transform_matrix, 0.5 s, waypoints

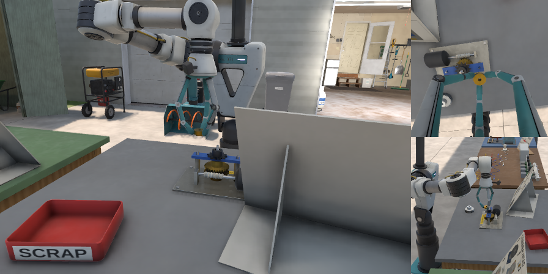R 446 17 141, 0 0 -100, -48 -88 0, 27, tips 0 -20 199, 18 10 200, -17 10 199. Base. Camera 1068 274 340, -89 -34 -31, -37 93 3
matrix: 0.876 -0.482 0.002 0.446 -0.482 -0.876 0.003 0.017 0.000 -0.004 -1.000 0.141; gripper: 0.027; thumb: 0.000 -0.020 0.199; index: 0.018 0.010 0.200; middle: -0.017 0.010 0.199
base: 0.000 0.000 0.000

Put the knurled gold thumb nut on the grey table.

matrix: 0.755 -0.655 -0.003 0.439 -0.655 -0.755 -0.002 -0.066 -0.001 0.004 -1.000 0.041; gripper: 0.012; thumb: 0.000 -0.013 0.197; index: 0.007 0.004 0.196; middle: -0.007 0.005 0.196
